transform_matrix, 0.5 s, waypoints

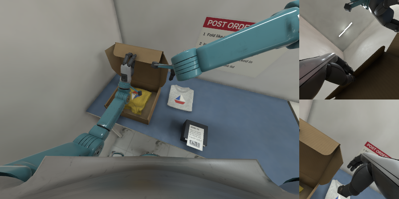R 496 -110 295, 30 6 -95, 88 -41 26, 61, tips 15 9 124, 21 85 125, 4 85 125. L 586 89 313, 92 -30 24, 23 -7 -97, 0, tips 16 -40 125, 22 -53 126, 4 -54 124. Base. Camera 116 1 620, 56 1 -83, 1 -100 0
right matrix: 0.372 0.877 0.304 0.496 0.911 -0.408 0.060 -0.110 0.177 0.255 -0.951 0.295; gripper: 0.061; thumb: 0.015 0.009 0.124; index: 0.021 0.085 0.125; middle: 0.004 0.085 0.125
left matrix: -0.306 0.233 0.923 0.586 -0.952 -0.073 -0.298 0.089 -0.001 -0.970 0.244 0.313; gripper: 0.000; thumb: 0.016 -0.040 0.125; index: 0.022 -0.053 0.126; middle: 0.004 -0.054 0.124
base: 0.000 0.000 0.000

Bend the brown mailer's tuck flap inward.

right matrix: 0.372 0.877 0.303 0.497 0.911 -0.407 0.060 -0.110 0.176 0.254 -0.951 0.295; middle: 0.004 0.084 0.125
left matrix: -0.305 0.263 0.915 0.597 -0.952 -0.088 -0.292 0.085 0.004 -0.961 0.277 0.293; thumb: 0.018 -0.065 0.114; index: 0.019 -0.032 0.116; middle: 0.005 -0.045 0.120
